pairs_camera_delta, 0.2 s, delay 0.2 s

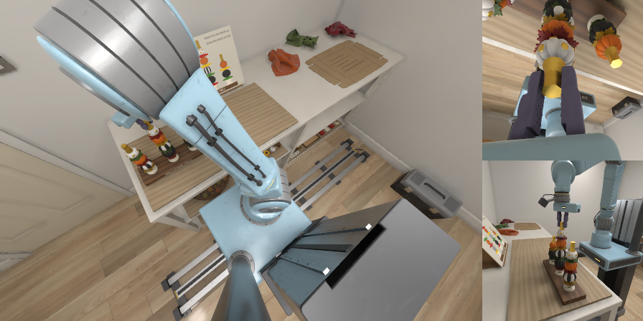R -314 -133 543, 1 46 89, 30 -85 44, 18. Camera 700, 0 -46 -89

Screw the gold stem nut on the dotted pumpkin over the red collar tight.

position x=+0 y=+0 z=+0 rotation rx=+0.1 ry=+0.4 rz=+1.8 grip=+10
